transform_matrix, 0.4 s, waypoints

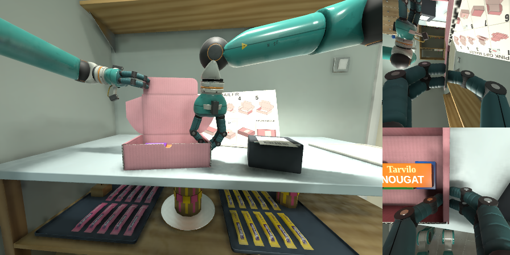R 549 -112 860, 24 0 -97, 0 -100 0, 4, tips 0 -11 144, 12 11 145, -12 10 145. L 679 70 1055, -5 -98 -17, 100 -4 -2, 0, tips 0 8 128, 12 -7 129, -12 -8 129. Base. Head -8 6. Camera 184 -13 948, 98 -14 -11, -14 -99 0
right matrix: 0.970 0.002 0.243 0.549 0.003 -1.000 -0.001 -0.112 0.243 0.001 -0.970 0.860; gripper: 0.004; thumb: 0.000 -0.011 0.144; index: 0.012 0.011 0.145; middle: -0.012 0.010 0.145
left matrix: -0.008 0.999 -0.047 0.679 0.173 -0.045 -0.984 0.070 -0.985 -0.016 -0.172 1.055; gripper: 0.000; thumb: 0.000 0.008 0.128; index: 0.012 -0.007 0.129; middle: -0.012 -0.008 0.129
base: 0.000 0.000 0.000
head: -0.138 0.106

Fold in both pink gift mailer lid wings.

right matrix: 0.970 0.004 0.242 0.549 0.004 -1.000 0.000 -0.112 0.242 0.001 -0.970 0.858; gripper: 0.000; thumb: 0.000 0.008 0.134; index: 0.012 -0.003 0.139; middle: -0.012 -0.005 0.139
left matrix: 0.135 0.991 -0.022 0.674 0.167 -0.045 -0.985 0.070 -0.977 0.130 -0.171 1.054; thumb: 0.000 -0.007 0.118; index: 0.012 0.005 0.122; middle: -0.012 0.005 0.121
